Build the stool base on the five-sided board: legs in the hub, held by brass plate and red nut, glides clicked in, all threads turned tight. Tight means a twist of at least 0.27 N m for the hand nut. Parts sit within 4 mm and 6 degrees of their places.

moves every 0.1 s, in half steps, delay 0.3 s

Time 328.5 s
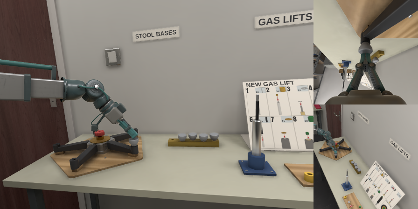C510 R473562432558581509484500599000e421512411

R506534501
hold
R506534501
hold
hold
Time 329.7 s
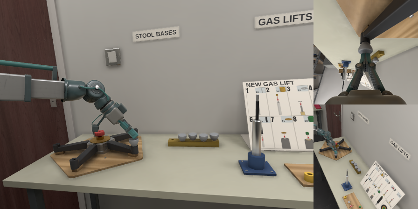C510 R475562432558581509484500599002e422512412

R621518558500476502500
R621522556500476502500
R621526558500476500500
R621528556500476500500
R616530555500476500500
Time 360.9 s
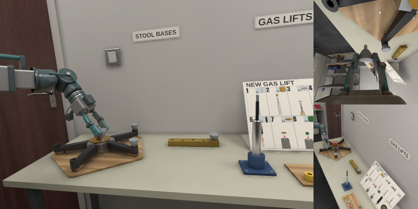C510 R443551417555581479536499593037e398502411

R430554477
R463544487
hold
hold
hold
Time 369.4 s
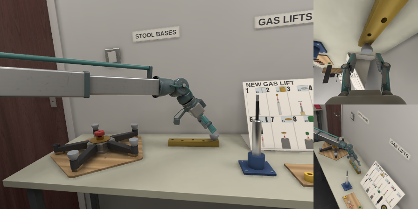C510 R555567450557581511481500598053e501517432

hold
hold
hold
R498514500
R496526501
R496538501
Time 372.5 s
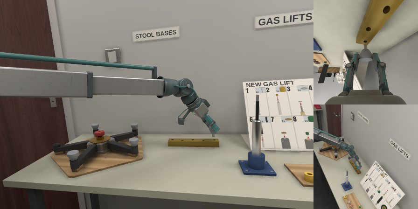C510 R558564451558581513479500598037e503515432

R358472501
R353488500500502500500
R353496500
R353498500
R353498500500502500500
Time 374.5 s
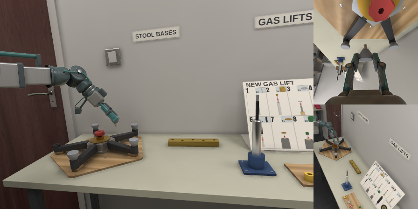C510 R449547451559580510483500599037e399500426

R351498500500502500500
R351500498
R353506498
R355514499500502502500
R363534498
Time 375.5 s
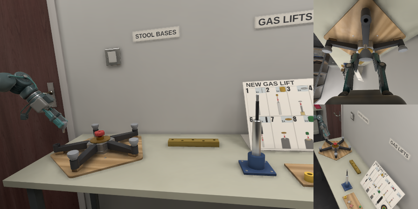C510 R391551451559580509485500599037e350502422

hold
hold
hold
hold
hold
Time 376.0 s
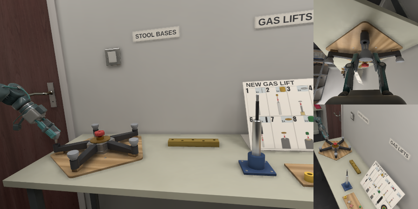C510 R384561451559581509485500599037e344510422

R500506498
R500514498
R500522498
R500528498
R500528498
R500524500
R500516500
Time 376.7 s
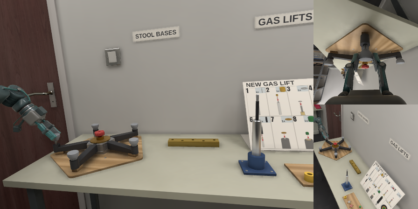C510 R384563451558581509485500599037e344511422

hold
R500504500
hold
hold
R500502500500502500512
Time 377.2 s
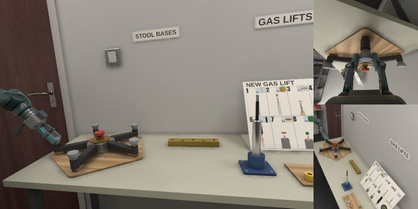C510 R384567451559580509485500599037e344514422

hold
hold
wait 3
R500492500
R500480500
R502468500
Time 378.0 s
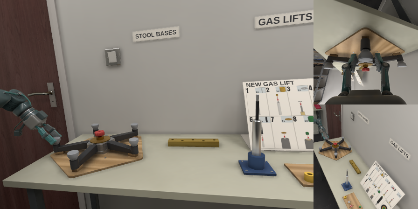C510 R384567451559580508486500599049e344515423

R504460501
R504466501
R504476501
R502490500
hold
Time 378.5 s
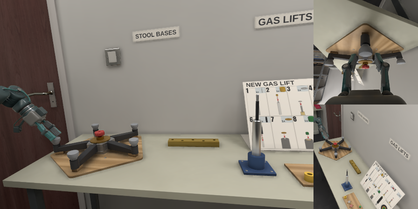C510 R384562451559581509486500599050e344511422

R500500500500500500460
R500500500500500500460
R500500500500500500460
R500500500500500500460
R500500500500500500468
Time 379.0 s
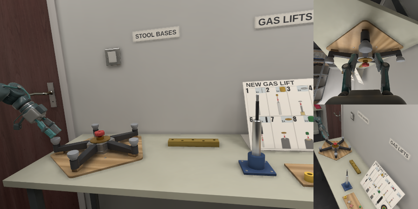C510 R384560451559581508486500599047e345509422

hold
hold
hold
R500504500
R500510500
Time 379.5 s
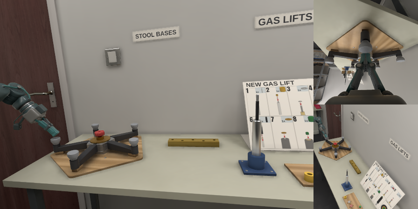C510 R384560451559581508486500599000e345509422

R502516500
R502520500
R504522501
R504522501
R504528501
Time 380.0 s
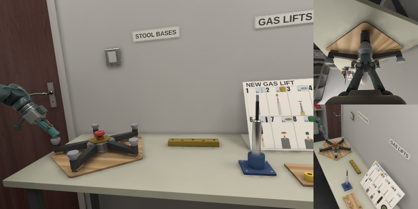C510 R384562451559581509486500599000e345510422

R504532501
R506536501
hold
hold
hold
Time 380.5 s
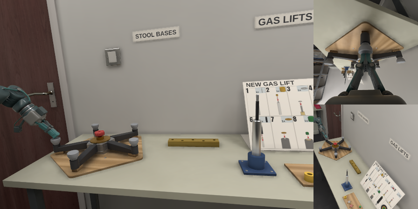C510 R384562451560580509486499599000e345511422

R507512503
R507488503497500505540
R510450508498500502540
R514412518498500500540
R518388529500500500540
R522390543500500500540
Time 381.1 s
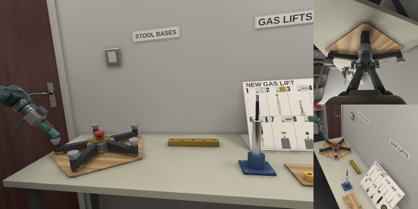C510 R385562451559580509486500599000e345511422

R523410546500500500540
R520432539500500500540
R513460524500500500540
R507480513500500500540
R503494506500500500538
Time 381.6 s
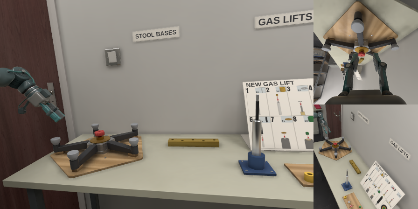C510 R389543458559581509486500599042e348497428

R500498502
hold
hold
hold
hold
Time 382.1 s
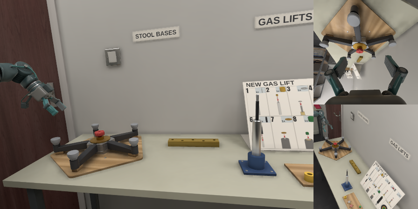C510 R390539460558581509486500599096e350493431

hold
hold
hold
hold
hold
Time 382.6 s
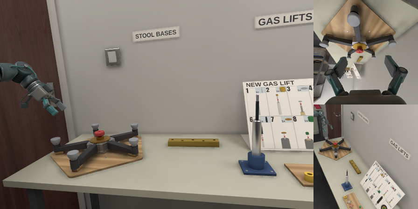C510 R390539460558581509486500599096e350492431

hold
hold
hold
hold
hold
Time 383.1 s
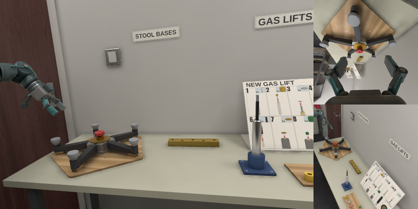C510 R390539460558581509486500599096e350492431

done
